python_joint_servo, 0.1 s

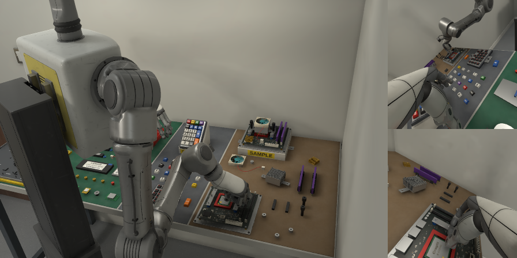R joints -17 14 -33 120 -35 -92 94, 376 -263 34, 15 8 -99, 45 -89 0, 0, tips 18 40 123, 19 63 124, 7 49 67, -12 47 60. L joints 27 72 -65 139 58 -42 -11, 378 193 133, 0 0 -100, -14 99 0, 104, tips 9 10 133, 25 -112 135, 7 -113 135, -11 -113 131. Torso joints 906. Base. Camera -307 -903 880, 54 67 -51, 75 -66 -7
right.servo_j([-0.304, 0.237, -0.575, 2.101, -0.609, -1.600, 1.636])
right.gripper.move(0.000)
right.move_thumb(0.018, 0.040, 0.123)
right.move_index(0.019, 0.063, 0.124)
right.move_middle(0.007, 0.049, 0.067)
right.move_ring(-0.012, 0.047, 0.060)
left.servo_j([0.475, 1.254, -1.130, 2.430, 1.013, -0.729, -0.200])
left.gripper.move(0.104)
left.move_thumb(0.009, 0.010, 0.133)
left.move_index(0.025, -0.112, 0.135)
left.move_middle(0.007, -0.113, 0.135)
left.move_ring(-0.011, -0.113, 0.131)
torso.move(0.906)
base.move(0.000, 0.000, 0.000)

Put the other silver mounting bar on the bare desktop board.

right.servo_j([-0.303, 0.241, -0.580, 2.094, -0.608, -1.597, 1.645])
right.move_thumb(0.017, 0.049, 0.119)
right.move_index(0.021, 0.054, 0.120)
right.move_middle(0.007, 0.048, 0.068)
right.move_ring(-0.011, 0.046, 0.060)
left.servo_j([0.475, 1.255, -1.130, 2.431, 1.013, -0.728, -0.200])
